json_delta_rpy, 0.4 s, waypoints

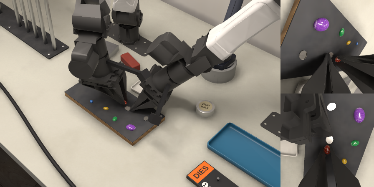R 292 -89 40, -9 11 -99, 94 35 -5, 12. L 288 -57 27, 26 -60 -76, 28 -70 65, 0. Camera 830 493 816, -52 -50 -69, -69 72 -1

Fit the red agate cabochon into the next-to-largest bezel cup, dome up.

{"right": {"position": {"x": -0.7, "y": 9.4, "z": -9.4}, "rotation": {"roll": -1.2, "pitch": -0.2, "yaw": -0.7}, "grip": 0.16}, "left": {"position": {"x": 0.0, "y": -0.1, "z": 0.2}}}
